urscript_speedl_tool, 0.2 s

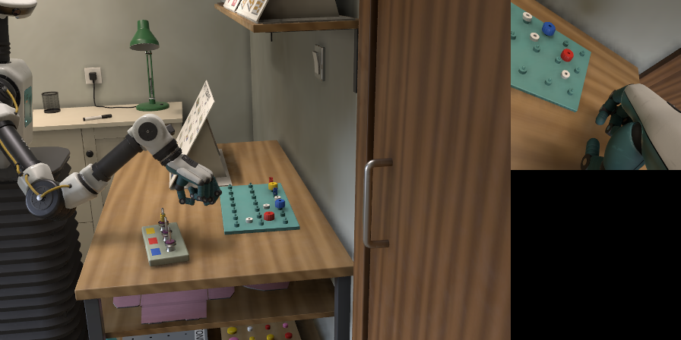R -153 513 1324, -1 100 0, 99 1 -12, 10, tips 18 29 106, 18 65 108, 6 43 74, -10 40 66, -22 39 59. Base. Camera 594, -1 30 95, 100 3 0

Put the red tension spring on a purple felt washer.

speedl(in_tool([-0.001, 0.190, 0.056, 0.01, 0.01, -0.52]), a=5)
rq_move(228)
set_thumb([0.000, 0.000, 0.000])
set_index([0.000, 0.000, 0.000])
set_middle([0.000, 0.000, 0.000])
set_ring([0.000, 0.000, 0.000])
set_little([0.000, 0.000, 0.000])
set_base([0.000, 0.000, 0.00])
